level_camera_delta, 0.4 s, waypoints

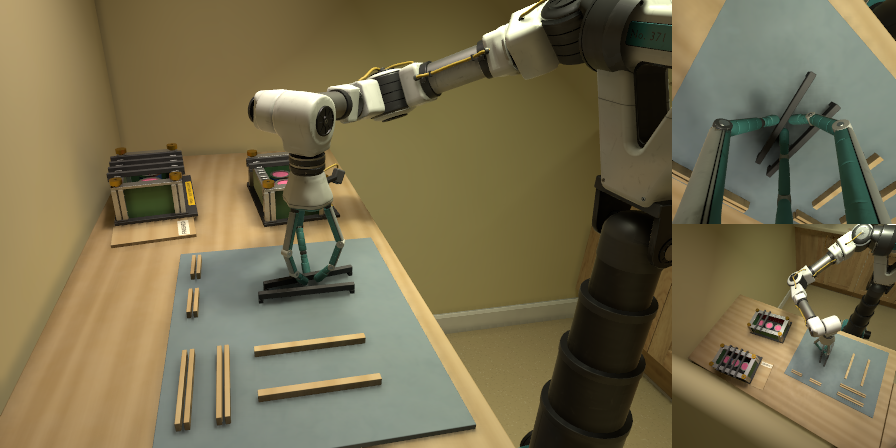R -45 494 788, 0 100 0, 36 0 -93, 15, tips 0 -15 199, 13 7 199, -11 7 199. Base. Camera 521, 0 44 90, 100 -1 0

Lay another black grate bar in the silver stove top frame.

R500500500500500500493t500497500i495497500m507496500 B500501500
